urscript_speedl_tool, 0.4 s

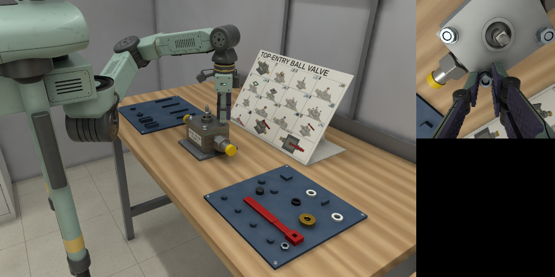R 48 419 974, 0 100 0, 11 0 99, 16. Base. Camera 534, 0 46 89, 100 0 0

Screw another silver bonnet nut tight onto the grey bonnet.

speedl(in_tool([0.000, 0.000, 0.000, 0.00, 0.00, 0.01]), a=5)
rq_move(188)
set_base([0.000, 0.000, 0.000])
